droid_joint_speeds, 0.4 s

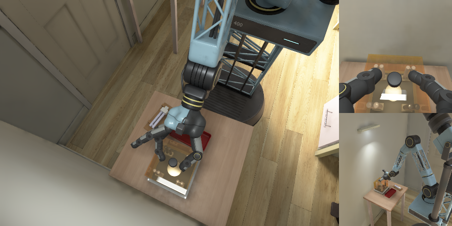R joints 17 32 13 130 -9 -31 85, 757 -21 201, 77 9 -63, 11 -99 0, 47, tips 0 -37 176, 30 123 158, 0 34 178, -30 123 158. Torso joints 534. Camera 839 55 783, -33 -26 -91, -51 86 -6

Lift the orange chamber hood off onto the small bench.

[0.00, 0.01, 0.00, 0.00, 0.00, 0.00, 0.00, 0.67, 0.000, 0.000, 0.000, 0.000, 0.000, 0.000, 0.000, 0.000, 0.000, 0.000, 0.000, 0.000, 0.000]
